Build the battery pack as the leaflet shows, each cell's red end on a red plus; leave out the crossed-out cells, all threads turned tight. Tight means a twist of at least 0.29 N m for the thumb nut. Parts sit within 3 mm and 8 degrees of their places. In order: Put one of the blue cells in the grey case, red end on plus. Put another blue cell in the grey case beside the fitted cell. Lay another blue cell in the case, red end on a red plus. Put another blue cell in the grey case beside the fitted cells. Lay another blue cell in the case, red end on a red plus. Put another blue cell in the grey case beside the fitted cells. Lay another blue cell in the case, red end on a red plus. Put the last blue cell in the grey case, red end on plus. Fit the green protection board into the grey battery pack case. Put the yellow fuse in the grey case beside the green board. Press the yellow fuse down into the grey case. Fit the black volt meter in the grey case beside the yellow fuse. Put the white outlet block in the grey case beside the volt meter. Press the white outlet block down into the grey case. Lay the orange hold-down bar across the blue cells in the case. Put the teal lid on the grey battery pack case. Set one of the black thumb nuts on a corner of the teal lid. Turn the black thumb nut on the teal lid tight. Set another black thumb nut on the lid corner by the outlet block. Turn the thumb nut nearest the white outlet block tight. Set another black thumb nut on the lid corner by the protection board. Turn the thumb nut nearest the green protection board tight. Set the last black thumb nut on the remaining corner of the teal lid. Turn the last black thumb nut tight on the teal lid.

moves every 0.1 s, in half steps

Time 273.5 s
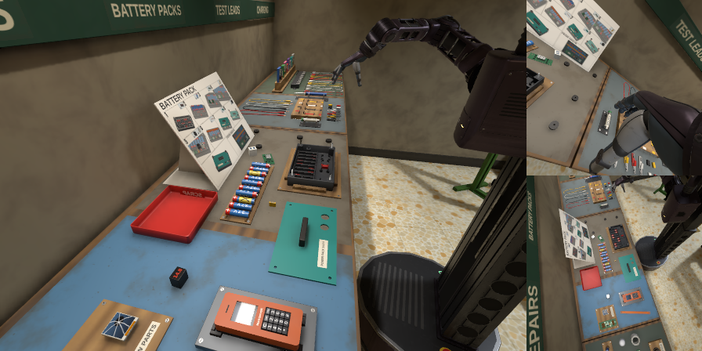C532 R584558508500600500411500546080t513490603i518589604m503590605r489590602l476588586e668517520

R499500497
R499494497
R501484498e502486501
R501468498e502470501
R502456496e502456501
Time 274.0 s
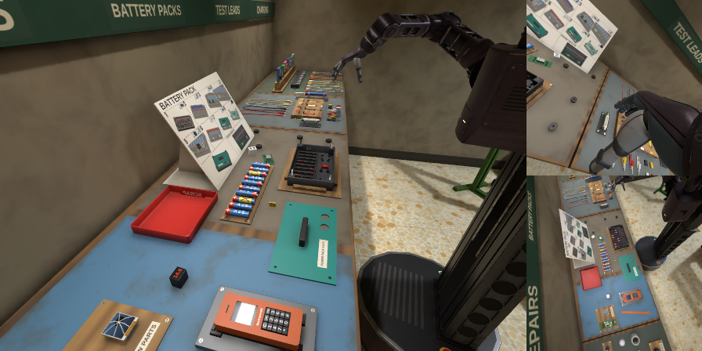C532 R584553508500600500411500546080t513490603i518589604m503590605r489590602l476588586e668513520

R500446496e501452498
R499446497e501454498
R501454498e502460501
R501454498e502458501
R501456498e502456501
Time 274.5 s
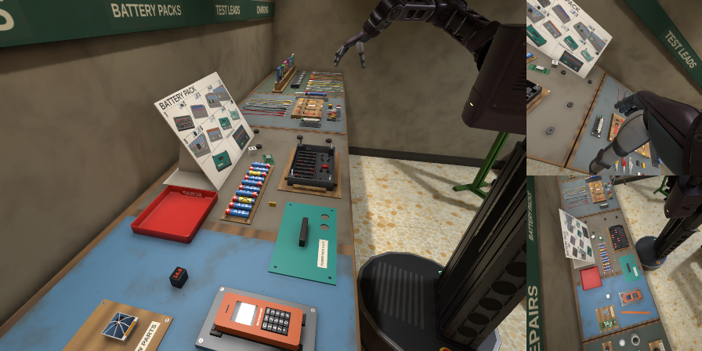C532 R584540508500600500411500546080t513490603i518589604m503590605r489590602l476588586e669502520

R499456497e500456500
R499458497e502458501
R499456497e502458501
R501456498e502458501
R501462498e502460501
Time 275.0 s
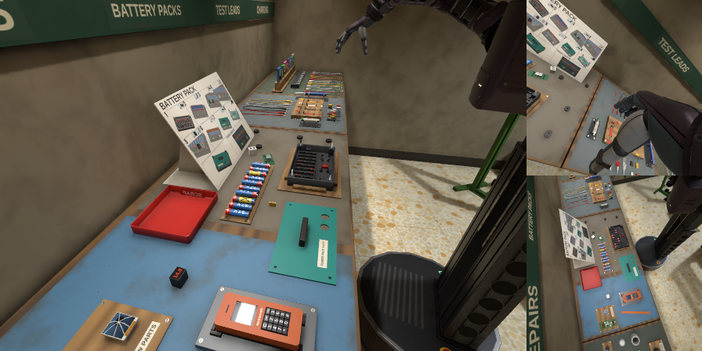C532 R584529508500600500411500546080t513490603i518589604m503590605r489590602l476588586e668490520

R499476497e502468501
R499490497
hold
hold
hold
hold
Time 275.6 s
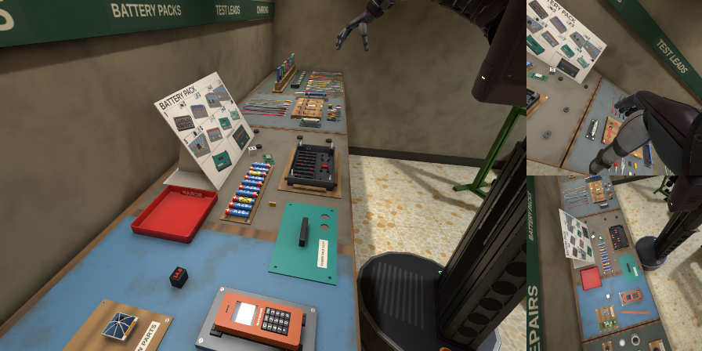C532 R584527508500600500411500546080t513490603i518589604m503590605r489590602l476588586e668486520

B501503501
B502509503
B504518505
B506527508
B508536511
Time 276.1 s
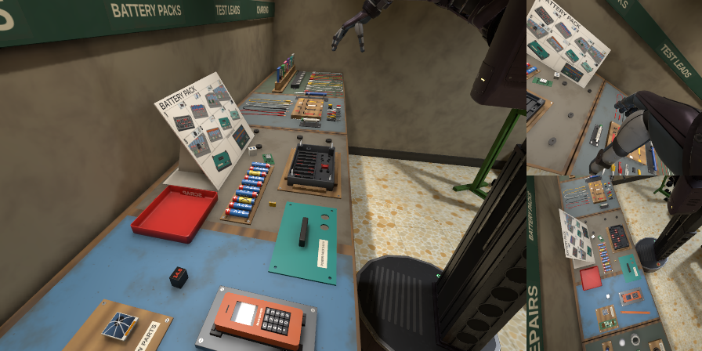C532 R576527500500600500410500544080t513490603i518589604m503590605r489590602l476588586e662486515

B510544513
B511551515
B512556516
B513561518
B513565519
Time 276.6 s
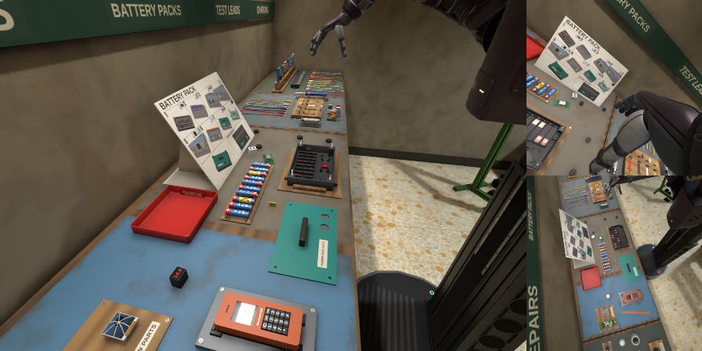C532 R552527472500600500408500539080t513490603i518589604m503590605r489590602l476588586e638486493

B514569521
B514570521
B515570521
B515570521
B515568520
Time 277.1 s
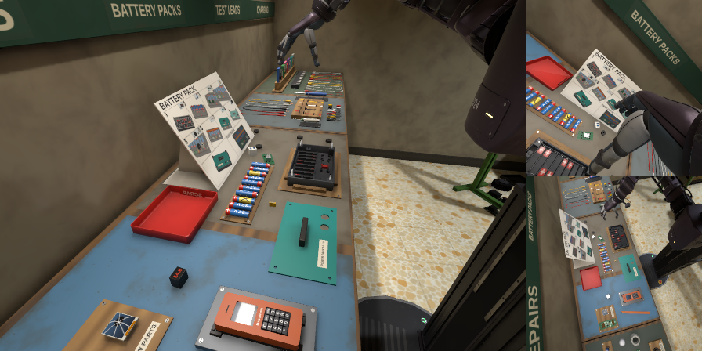C532 R523527433500600500405500532080t513490603i518589604m503590605r489590602l476588586e608486461

B514565519
B513561518
B512557517
B511551515
B509544513
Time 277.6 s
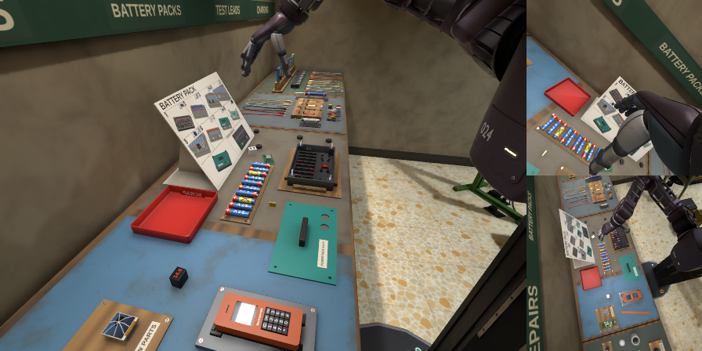C532 R503527400500600500403500526080t513490603i518589604m503590605r489590602l476588586e585486432

B508536511
B506528508
B504519506
B502510503
hold
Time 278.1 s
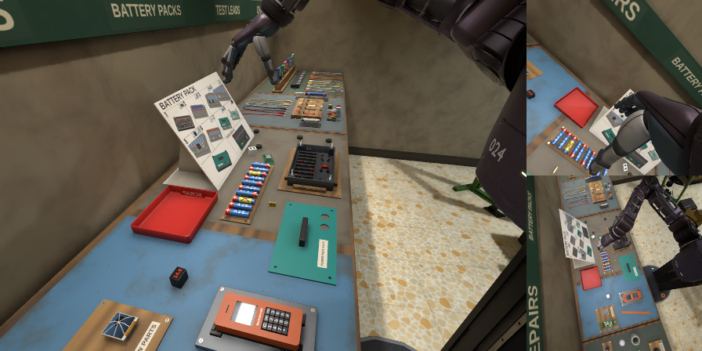C532 R495527387500600500403500524080t513490603i518589604m503590605r489590602l476588586e575486420

hold
hold
hold
hold
hold
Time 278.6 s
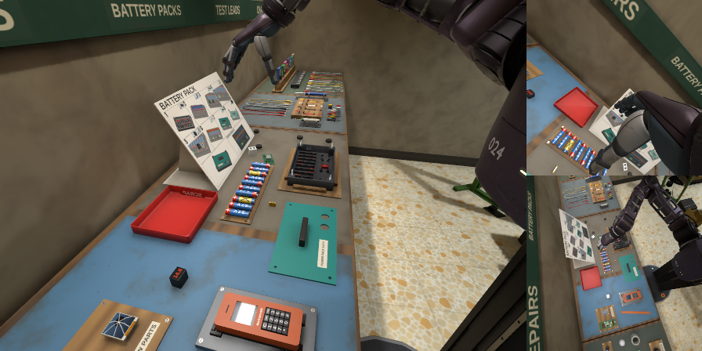C532 R496527388500600500403500524080t513490603i518589604m503590605r489590602l476588586e575486420

hold
hold
Rm500499500
Ri498500500m500487500r500493501l500499501
Ri497500500m500460488r500468497l501483506
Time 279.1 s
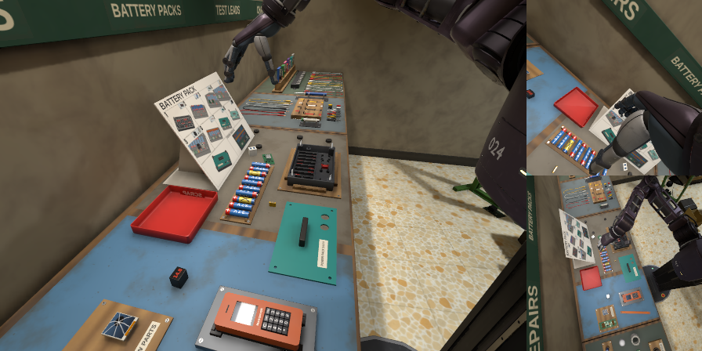C532 R496527388500600500403500524080t513490603i517589604m503580605r489585603l476587587e575486420

Ri496500500m501454471r501447475l505457499
Ri497500500m502466461r502456458l506448476
Rm502486470r501479462l504466460
Rr500497480
Rr500500492l500501485
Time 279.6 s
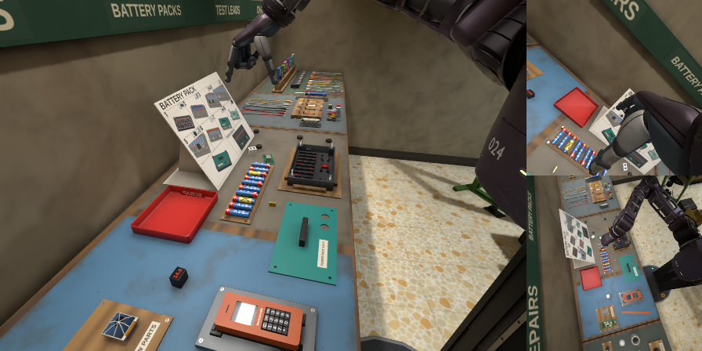C532 R496527388500600500403500524061t513489603i513589604m505537563r491534559l482532553e575486420

Rr501500496l500500496
R500510504500506500500t500511501i500489501r501500497l500500498
R500528520500518500500
R500546535500530500500t500514501i500486501
R500556544500538500500t500512500i500487500
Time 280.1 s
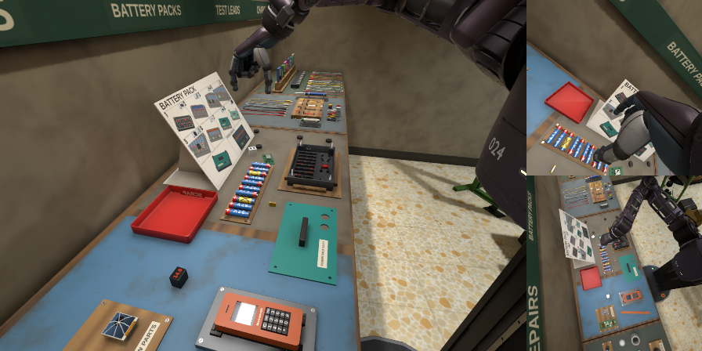C532 R496532392500600500406500535043t513501605i513577605m506537563r492534556l482533550e575488420

R499562548500542500500t500512500i500487500
R499568548502544501500t500512500i500489500
R500570550502544501500t500510500i500488500
R499570552500544500500t500509500i500495500e483518499
R498568554500544500500t500507500i500495500e479516497
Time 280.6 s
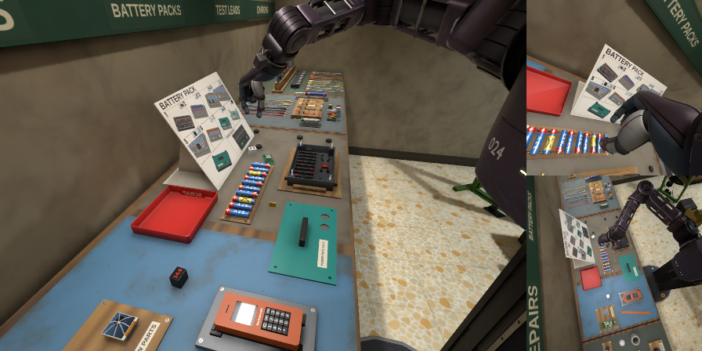C532 R495552407500600499429501571016t513519605i513558605m506537563r492534556l482533550e572494421

R498568554502546501500t501511497i501486496m500500499r500500499l501500499e474518495
R501570553503546499500t500503500i500498500r500499500l501500500
R501570553503546499500t501513496i502488496m500500499r500500499l500500499
R499570552500546500500t499497501i499506502m499500500r500500501l500500501
R499570552500546500500
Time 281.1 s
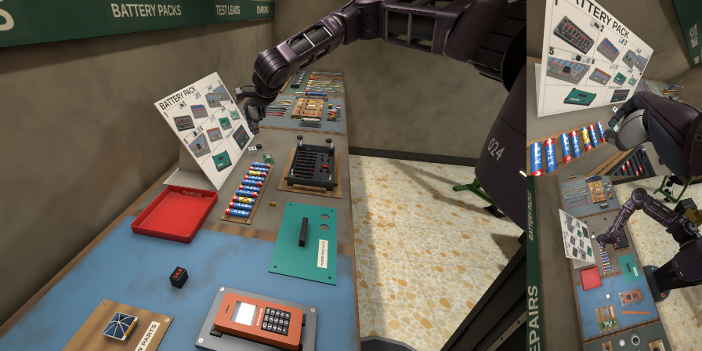C532 R495570421500600499464501593003t513528603i514551604m505537562r492534555l482533550e565500419

R500570550502544501500m500500501
R500572548502544501500
R500574539502544501500e452536479
R498572530500542500500l500500499
R499572522500540500500r500500499
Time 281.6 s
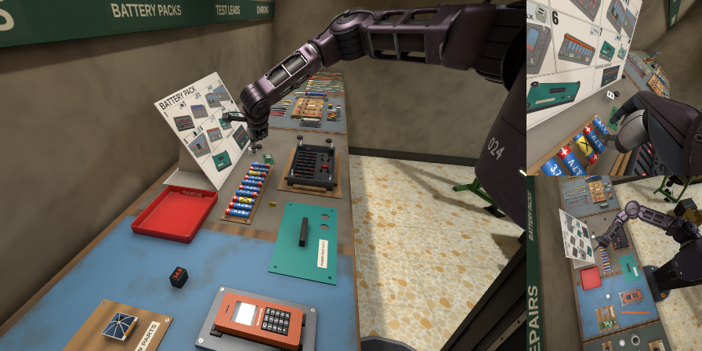C532 R494588432500600500499500600011t512523604i513556606m505537563r492534556l482533550e553510414

R501568513502536501500
R501560507502530501500
R501550503502524501500
R503536499500516500500
R503516497
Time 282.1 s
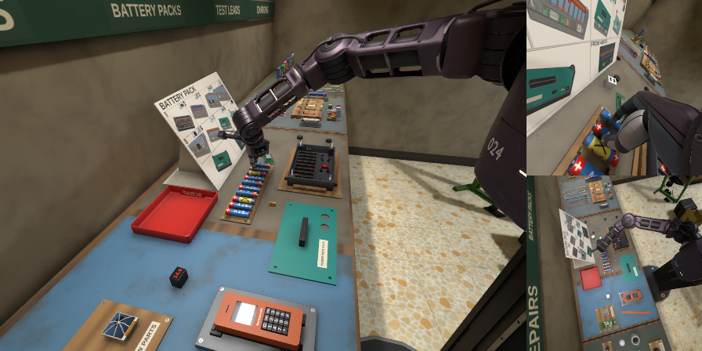C532 R494603434501600500524500597011t512523604i513556606m505537563r492534555l482533550e545521407

R501502498
R501498498
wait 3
R503496499
hold
R502496496
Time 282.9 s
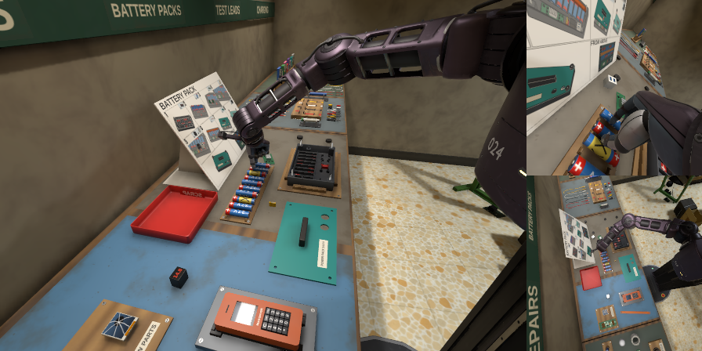C532 R495603434500600500525500597011t512523604i513556606m505537563r492534555l482533550e545522407

hold
hold
R502508501
R502516501
R502522501502500501500
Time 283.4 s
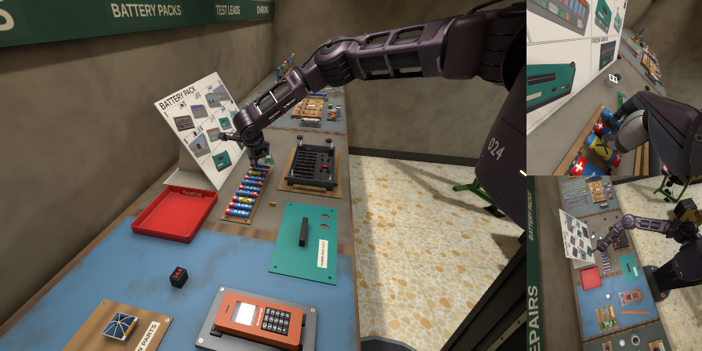C532 R495605434500600500525500597011t512523604i513556606m505537563r492534555l482533550e545523407

R501522498
R502520496
R501514498
R502510496
Rt500496501
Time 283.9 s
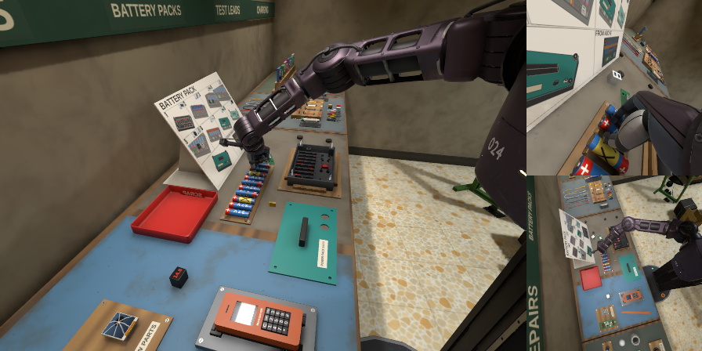C532 R495609435500600500525500597007t512526604i513555606m505537563r492534555l482533550e544526405

Rt500495501
Rt500494501
Rt500498501i500496499
Rt501506499i502490497m500500498r500500499l500500499
Rt502513496i503484495m500500497r500500497l500500498
Rt502515495i503483494l501500498
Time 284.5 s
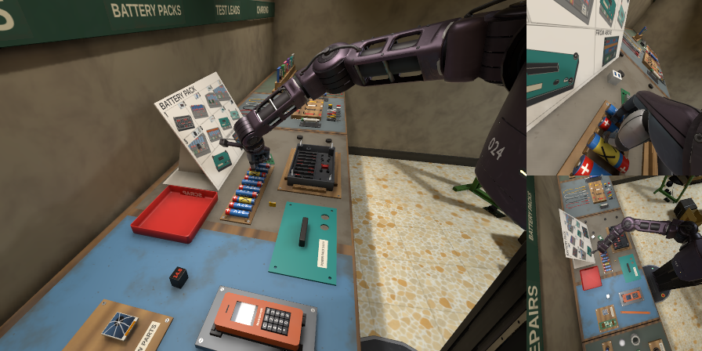C532 R495609435500600500525500597005t513528604i514553605m505537561r492534554l482533549e544526405

R499494497t501515495i502483494m500500497l501501498
R501466498r500500498l501501498e506472511
R501434498m500500497r500500498l500500498e510452522
R503418499t502516494r500500498l500500498e519446526
R503420497e519448522
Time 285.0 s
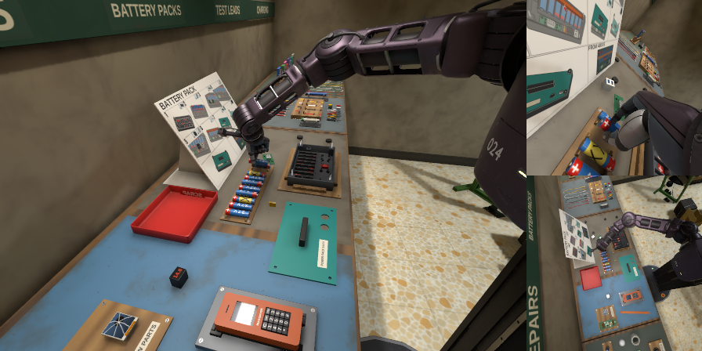C532 R495599435500600500525500597005t513527604i513552605m505537557r492534551l482533546e546518409

R501448498m500500498r500500498l500500498e512468512
R501480498
hold
Rm500500498r499501499l500501499
hold
hold
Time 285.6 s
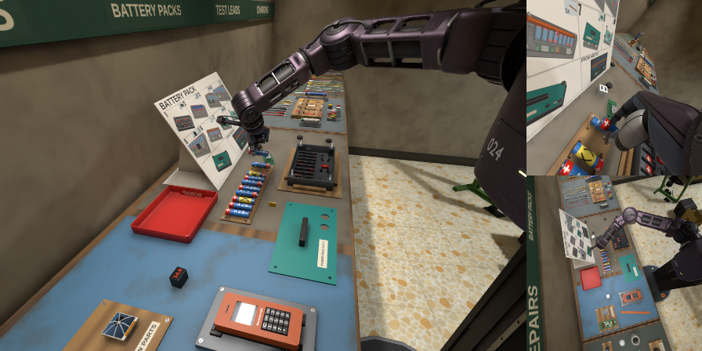C532 R495592435500600500525500597004t513528604i513553605m506537554r491534548l482534543e548514410

R502498496
Rm500501499r500501499l500501499
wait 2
B502497498
B507489492
B514478483
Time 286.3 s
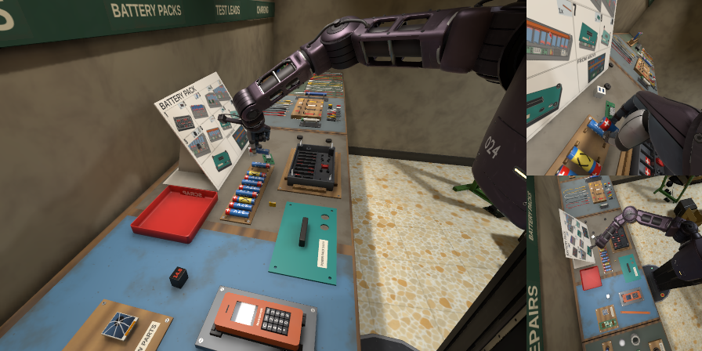C532 R496592438500600501526499597005t513528604i513553605m506538553r491535547l482535542e548514413

B521466474
B528456467
B532450463
B533447460
B532447460
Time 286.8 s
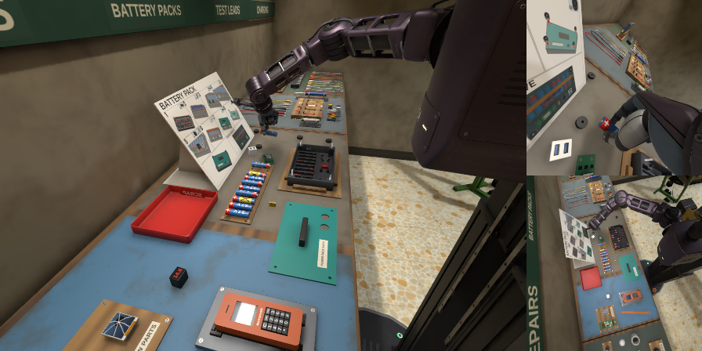C532 R505593479500600500538500592005t513528604i513553605m506538553r491535547l482535542e554514444

B531449461
B529454465
B524463472
B517473480
B509485488
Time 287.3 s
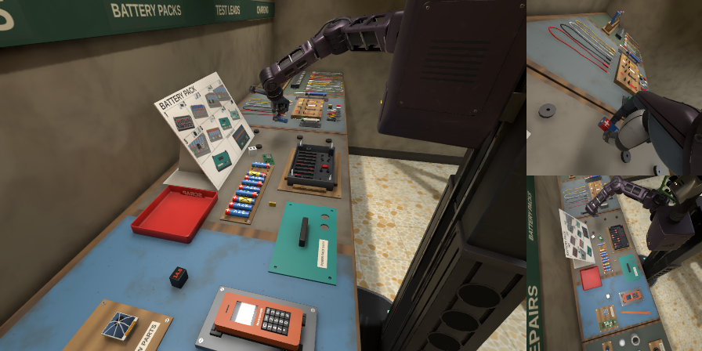C532 R517593511500600500548500588005t513528604i513553605m506538553r491535547l482535542e563514473

hold
hold
hold
hold
hold
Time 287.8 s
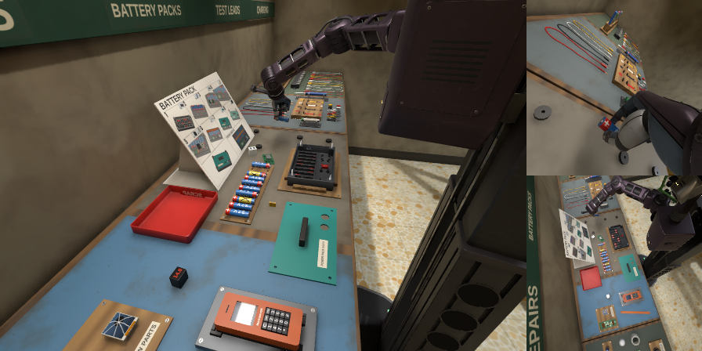C532 R518592511500600500548500588005t513528604i513553605m506538553r491535547l482535542e564514474

hold
hold
hold
R505484489500476500500
R511472481500452500500
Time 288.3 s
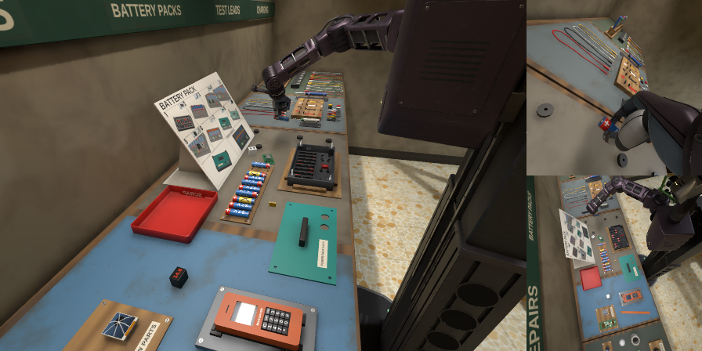C532 R518591510500600500538500593005t513528604i513553605m506538553r491535547l482535542e565513475

R517472472500440500500
R520482465500440500500
R520492461500440500500
R521496459500440500500
R522498460500440500500e579508504
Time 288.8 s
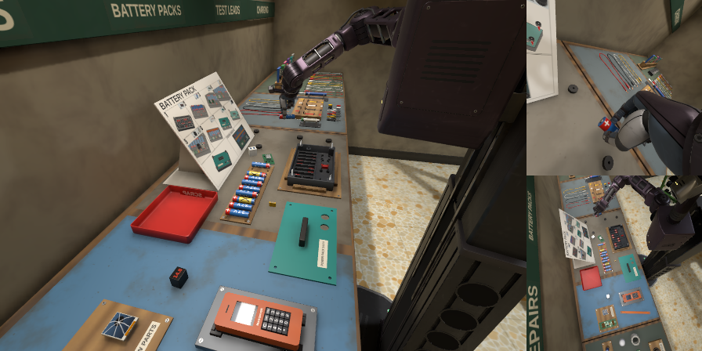C532 R523588501500600501484499599005t513528604i513553605m506538553r491535547l482535542e584509480

R522496461497440501500e578516502
R522498461498442499500
R520498461500442500500
R520498461499442502500
R520498461499440502500
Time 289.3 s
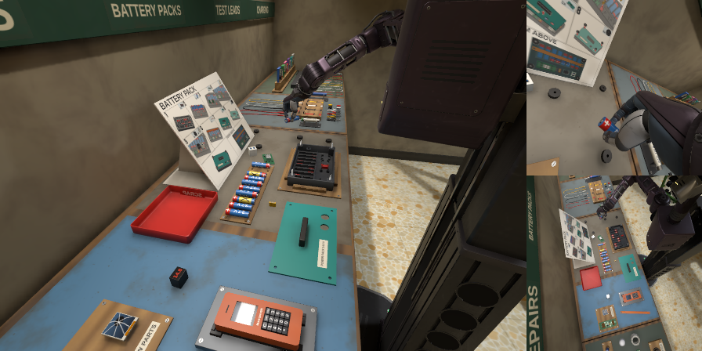C532 R529587492500600500436500577005t513528604i513553605m506538553r491535547l482535542e602511479

R522500461500440500500
R522500461500440500500
R520500461498440499500
R520498461500440500500
R520498461500440500500
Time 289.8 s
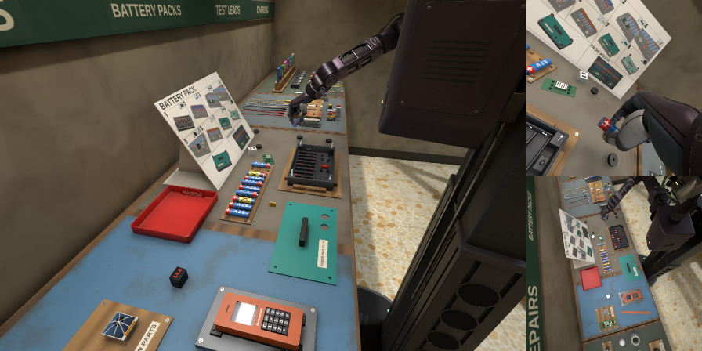C532 R534587482500600500406500533005t513528604i513553605m506538553r491535547l482535542e614511476

R522500461500440500500
R520500461500440500500
R520500461500440500500
R518500460500438500500i503485495r500501500
R518500460500438500500
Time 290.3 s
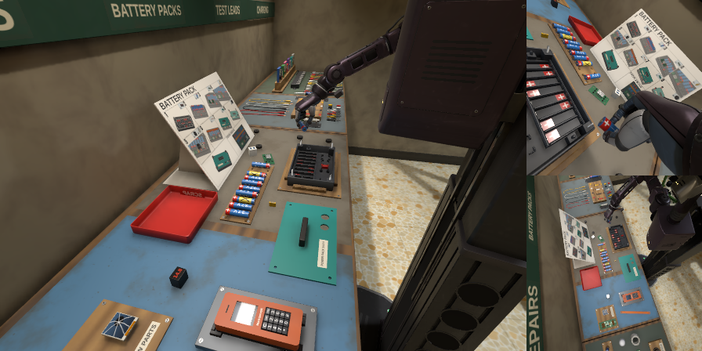C532 R540587472499600500402499480005t513528604i514553605m506538553r492536547l482535542e620511474

R520500461500438500500
R520504461500440500500
R518510460500440500500
R516516463500438500500
R516524470501438498500
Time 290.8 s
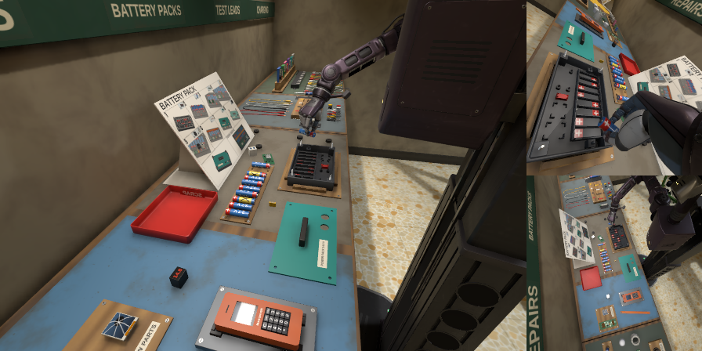C532 R545590463499600500426499432005t513528604i514553605m506538553r492536547l482535542e617512476

R511530474501440498500
R508536482500440500500
R505540489500440500500
R503542493500448500500
R500540496500458500500
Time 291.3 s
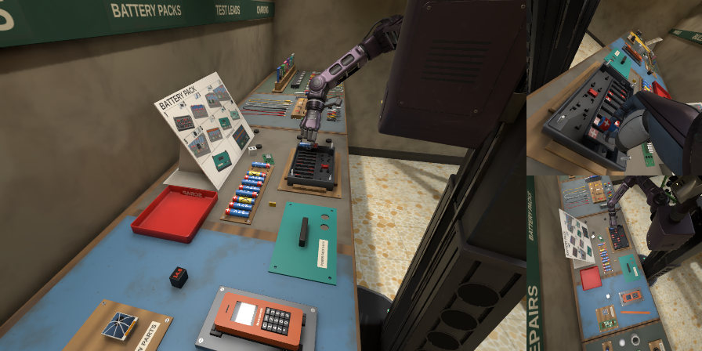C532 R546600460500600499468499405005t513528604i514553605m506538553r492536547l482535542e603514479

R499526497500476500500
hold
hold
R501498498
R501500498502502501500
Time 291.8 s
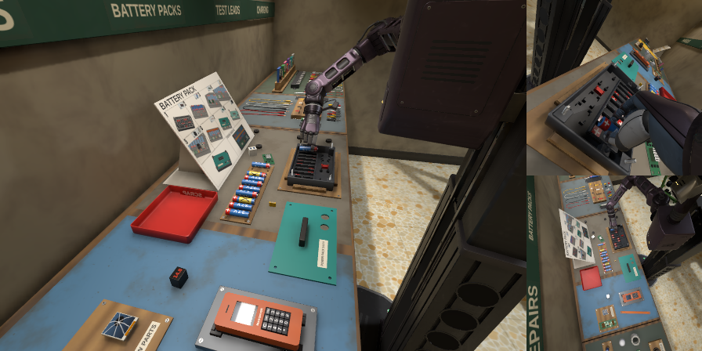C532 R546603459500600499475499403005t513528604i514553605m506538553r492536547l482535542e599516479

R500500500503506508500
R500500500504510515500t503516494
R503504499503508512500
R503508499
R499510497
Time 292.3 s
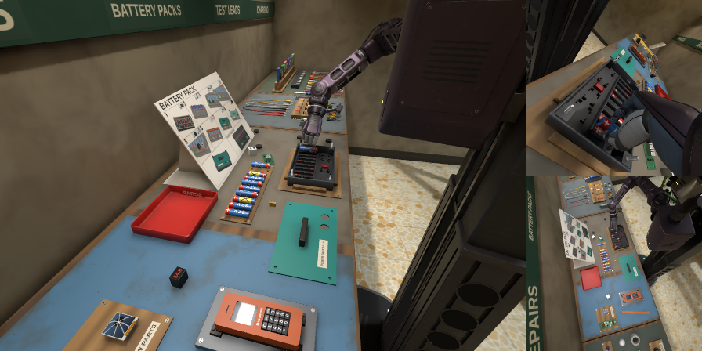C532 R546604460493600502470499405005t513528604i514553605m506538553r492536547l482535542e603516479

R497510497
R499508497
R501506498
hold
hold
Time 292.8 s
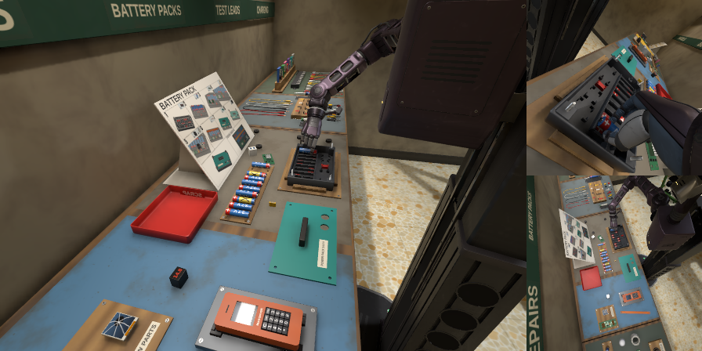C532 R546606460493600502470499405005t513528604i514553605m506538553r492536547l482535542e602517479

Rt502512496i501488496
R499496497t501504499i500496499
R499490497t500499500i500501500
R499486497t500498500i500502500
R500480500
R500478500t500498500m500499502r500500501l500500501
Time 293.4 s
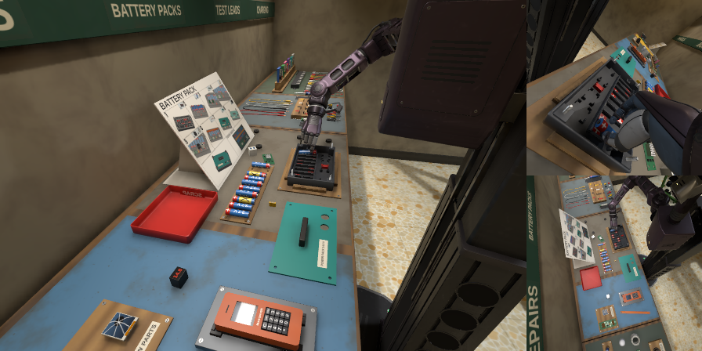C532 R546603460493600502470499405008t513526604i514555605m506538553r492536547l482535542e603516479

R501484498t499497500i499501500m500499505r500498503l500499503
Rm500498506r500499503l501498505
R499500497t499498501m500499506r500499505l500499503
Rm500500504l501498503
Rr500500503l501499502
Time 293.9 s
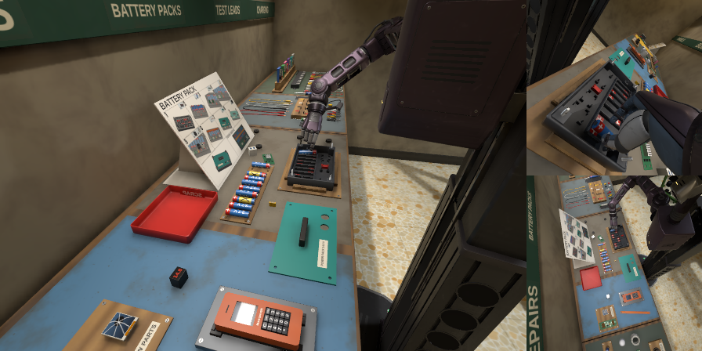C532 R546601460493600502470499405010t512523605i513556605m506536560r492534553l482533547e604516478

Rm500500502l501499502
R494498499500496496500t500506500i500495500r500499502l500500502
R484498502499490488500
R482500501498490486500t500506500i500495500
R489500500t500505500i500495500
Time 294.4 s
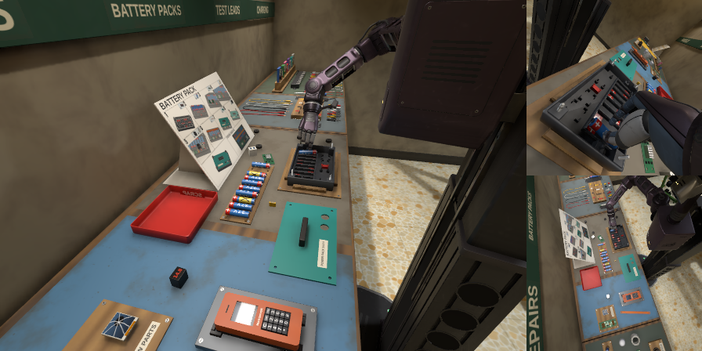C532 R544601460499600500475500403003t512528605i513551606m506536562r492533555l482532550e599516479

Rt501505499i501495499
R501502498t501514495i502486495m500500498r500501498l500501499
R501510498t501506498i501494498m499500500r500501500l500501500
R499518497t501511496i502490496m500500498r500500498l500500499
R499524497t500502499i500498499m500500497r500500498l501500498
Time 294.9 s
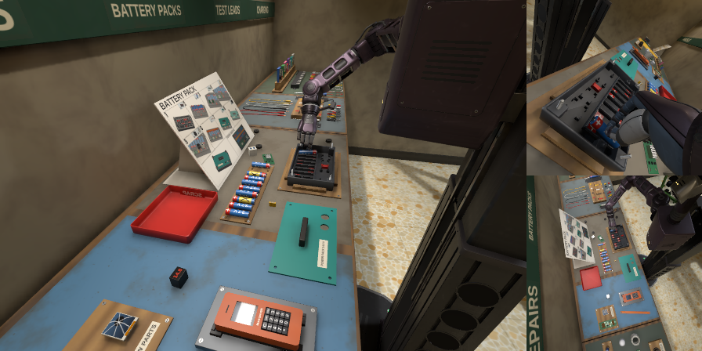C532 R544604460500600500475500403000t513535603i514544604m505536561r492534554l482533549e597517479

R501524498t500501500i500499500e485508500
R503524499t500503499i500497499m500500497r500500498l500500498
Rr500501498
R500516500l500501499
hold
hold
